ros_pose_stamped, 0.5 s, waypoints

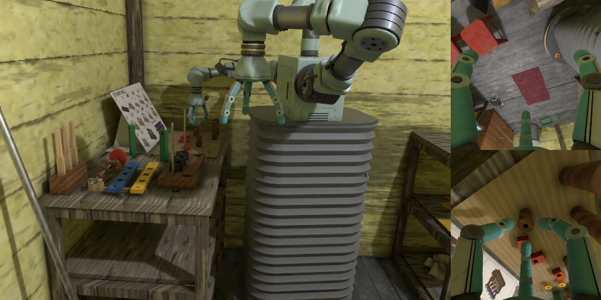R 409 -566 843, 0 0 -100, -37 93 0, 42, tips 0 -29 147, 25 15 147, -25 15 147. L 288 390 1069, 0 0 -100, 0 -100 0, 142, tips 0 82 147, 71 -41 147, -71 -41 147. Base. Camera 441 1311 1253, -10 -95 -29, -100 9 3
right_pose: {position: {x: 0.4094, y: -0.5665, z: 0.8425}, orientation: {x: 0.189, y: -0.982, z: 0.002, w: 0.000}}
right_gripper: {position: 0.0418}
right_thumb: {thumb_x: 0.0000, thumb_y: -0.0286, thumb_z: 0.1466}
right_index: {index_x: 0.0250, index_y: 0.0146, index_z: 0.1471}
right_middle: {middle_x: -0.0252, middle_y: 0.0147, middle_z: 0.1468}
left_pose: {position: {x: 0.2883, y: 0.3900, z: 1.0691}, orientation: {x: 1.000, y: 0.000, z: -0.001, w: 0.000}}
left_gripper: {position: 0.1421}
left_thumb: {thumb_x: 0.0000, thumb_y: 0.0820, thumb_z: 0.1466}
left_index: {index_x: 0.0711, index_y: -0.0411, index_z: 0.1465}
left_middle: {middle_x: -0.0711, middle_y: -0.0410, middle_z: 0.1465}
base: {forward: 0.0000, left: 0.0000, turn_left: 0.000}

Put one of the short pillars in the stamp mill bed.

right_pose: {position: {x: 0.4095, y: -0.5659, z: 0.8145}, orientation: {x: 0.188, y: -0.982, z: -0.003, w: -0.001}}
right_gripper: {position: 0.0296}
right_thumb: {thumb_x: 0.0000, thumb_y: -0.0236, thumb_z: 0.1467}
right_index: {index_x: 0.0200, index_y: 0.0116, index_z: 0.1471}
right_middle: {middle_x: -0.0202, middle_y: 0.0117, middle_z: 0.1468}
left_pose: {position: {x: 0.2884, y: 0.3900, z: 1.0691}, orientation: {x: 1.000, y: 0.000, z: -0.001, w: 0.001}}
